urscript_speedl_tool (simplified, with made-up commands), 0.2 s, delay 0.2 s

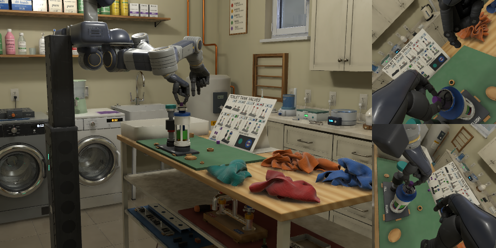R 46 135 1854, 0 100 0, 30 0 95, 46, tips 15 5 124, 15 89 126, 6 43 74, -10 40 66, -21 39 60. L -23 190 1991, 0 100 0, -96 0 -30, 4, tips 15 -34 124, 16 -61 125, 6 -45 63, -10 -42 56, -22 -42 51. Base. Camera 451, 0 15 99, 100 0 0

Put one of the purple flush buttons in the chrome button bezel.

right: speedl(in_tool([0.000, 0.000, 0.000, 0.00, 0.00, 0.00]), a=5)
right: rq_move(132)
right: set_thumb([0.000, 0.000, 0.000])
right: set_index([0.000, 0.000, 0.000])
right: set_middle([0.000, 0.000, 0.000])
right: set_ring([0.000, 0.000, 0.000])
right: set_little([0.000, 0.000, 0.000])
left: speedl(in_tool([0.000, 0.005, 0.025, 0.00, 0.00, 0.00]), a=5)
left: rq_move(255)
left: set_thumb([0.000, 0.000, 0.000])
left: set_index([0.000, 0.000, 0.000])
left: set_middle([0.000, 0.000, 0.000])
left: set_ring([0.000, 0.000, 0.000])
left: set_little([0.000, 0.000, 0.000])
set_base([0.000, 0.000, 0.00])
